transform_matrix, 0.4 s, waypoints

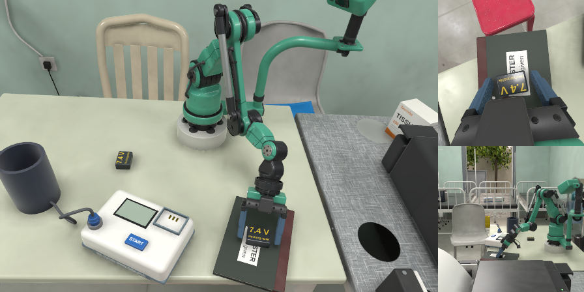R 361 122 794, 55 -11 -83, -20 -98 0, 66. Camera 736 -16 1377, -74 7 -67, 3 100 7
matrix: 0.812 -0.202 0.547 0.361 -0.168 -0.979 -0.112 0.122 0.559 -0.001 -0.829 0.794; gripper: 0.066

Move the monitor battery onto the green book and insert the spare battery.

matrix: 0.812 -0.202 0.547 0.357 -0.169 -0.979 -0.111 0.115 0.559 -0.002 -0.829 0.810; gripper: 0.076
